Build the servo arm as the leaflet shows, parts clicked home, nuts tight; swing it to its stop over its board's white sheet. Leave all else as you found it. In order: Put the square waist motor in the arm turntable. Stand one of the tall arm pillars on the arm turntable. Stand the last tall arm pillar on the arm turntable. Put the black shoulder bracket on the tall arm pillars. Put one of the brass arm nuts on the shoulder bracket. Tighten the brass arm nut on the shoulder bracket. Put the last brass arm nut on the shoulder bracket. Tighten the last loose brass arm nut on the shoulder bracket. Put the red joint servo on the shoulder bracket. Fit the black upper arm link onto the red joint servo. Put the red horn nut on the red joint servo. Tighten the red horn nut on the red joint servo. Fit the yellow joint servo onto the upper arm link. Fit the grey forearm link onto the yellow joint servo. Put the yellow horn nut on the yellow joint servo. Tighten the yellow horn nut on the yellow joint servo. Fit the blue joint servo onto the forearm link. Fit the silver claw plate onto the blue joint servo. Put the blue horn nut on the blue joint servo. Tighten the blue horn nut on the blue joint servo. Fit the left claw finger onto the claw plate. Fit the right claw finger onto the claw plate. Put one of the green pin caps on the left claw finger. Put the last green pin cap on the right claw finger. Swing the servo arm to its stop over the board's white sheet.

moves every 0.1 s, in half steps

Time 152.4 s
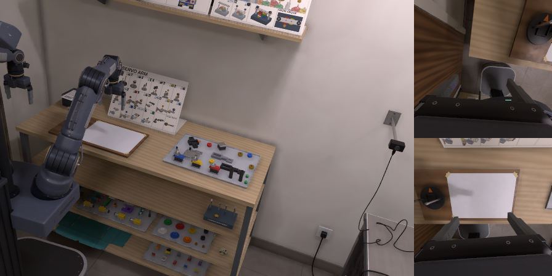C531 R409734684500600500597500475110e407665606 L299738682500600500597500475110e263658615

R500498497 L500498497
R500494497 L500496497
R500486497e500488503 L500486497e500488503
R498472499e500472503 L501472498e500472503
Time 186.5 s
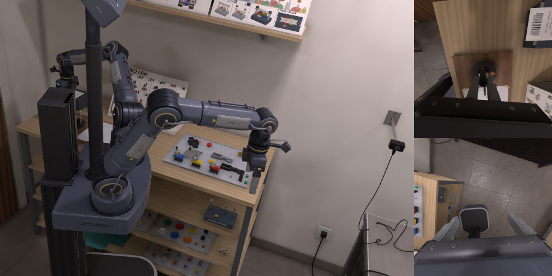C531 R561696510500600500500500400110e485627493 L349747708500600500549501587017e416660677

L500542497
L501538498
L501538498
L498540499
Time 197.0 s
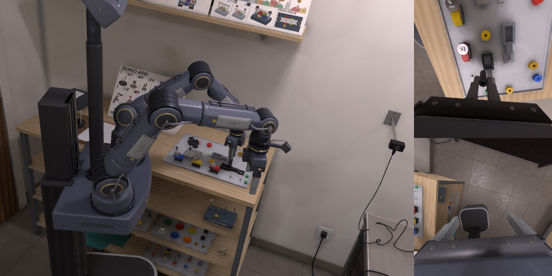C531 R561696510500600500500500400110e485626492 L561760641500600500556500583016e510647613

L426488574
L423488574500498500500
L420486572
L421488568
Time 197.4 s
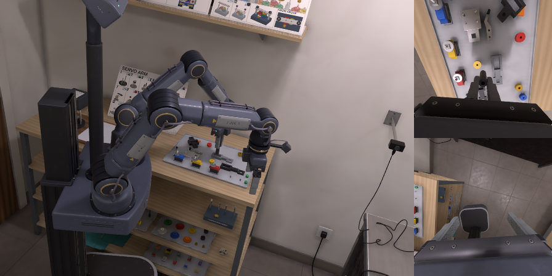C531 R561696510500600500500500400110e485626492 L545757657500600500555500583016e502641624

L416488567
L415488566502498501500
L413486564
L415488558
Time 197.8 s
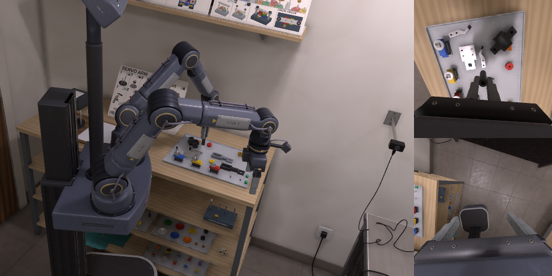C531 R561696510500600500500500400110e485626492 L526755672500600501555500584016e493636633

L411488558
L409488554500498500500
L408486551
L404486550
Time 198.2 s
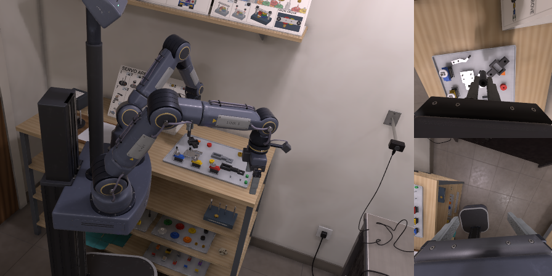C531 R561696510500600500500500400110e485626492 L507752684500600500554500584016e483633641

L404488547499498502500
L404488540
L402488539
L402488536
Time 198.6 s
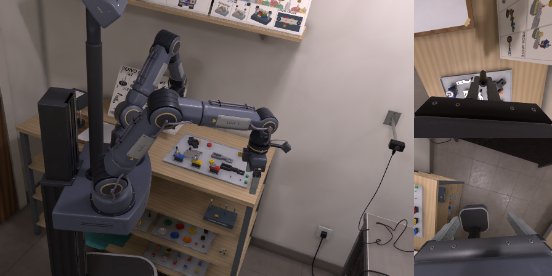C531 R561696510500600500500500400110e485626492 L486750694500600500553500585016e473630646

L398488535500498500500
L397486529
L394486527
L396488524
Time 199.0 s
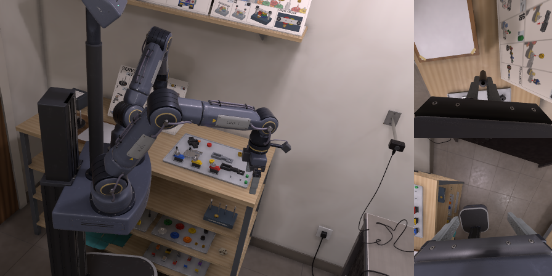C531 R561696510500600500500500400110e485626492 L464747701500600500553500585016e465630650

L395488523502498501500
L397488517
L393488514
L390488512
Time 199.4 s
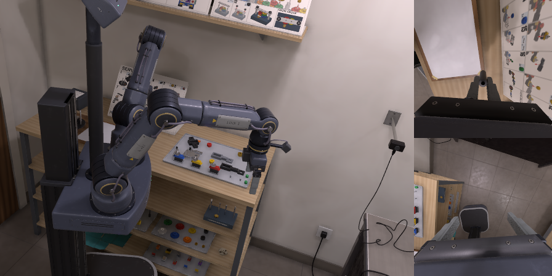C531 R561696510500600500500500400110e485627493 L442745706500600500552500585016e458630654

L393488509500498500500
L394486504
L390486502
L393488499
